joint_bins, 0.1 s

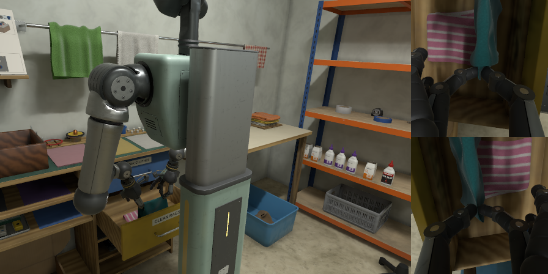R joints -8 8 -3 100 -71 -69 75, 392 -139 590, 14 22 -96, 99 0 14, 0, tips 0 -12 144, 23 78 145, 0 6 144, -23 78 145. L joints 2 14 -31 94 -54 -54 86, 387 -4 582, 13 -40 -91, -99 0 -13, 1, tips 0 11 144, 23 -78 145, 0 -8 145, -23 -78 145. Torso joints 674. Base. Camera -658 552 1286, 71 -64 -29, -66 -75 6

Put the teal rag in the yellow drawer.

130 128 128 123 128 129 127 0 128 128 128 128 128 128 128 128 128 128 128 128 130 127 128 123 129 130 126 0 128 128 128 128 128 128 128 128 128 128 128 128 128 128 128 128
